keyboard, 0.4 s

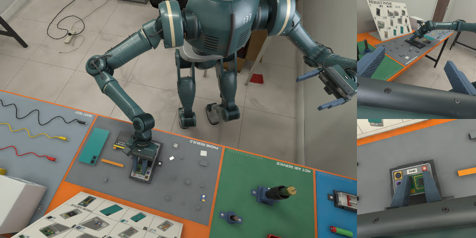R -176 767 152, -18 76 -63, -96 0 27, 24. L 428 537 356, -95 12 -30, -30 3 95, 110. Base. Camera 797, -2 90 44, 100 2 0

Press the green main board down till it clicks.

R> f14 w1
